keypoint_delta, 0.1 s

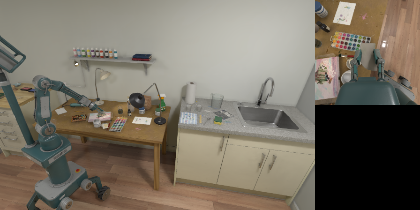R -514 812 1392, 75 66 8, 10 0 -99, 29. Base. Camera 1806, 0 47 88, 100 -1 0

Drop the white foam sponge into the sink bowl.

R531494465507499478497498486 B500500500
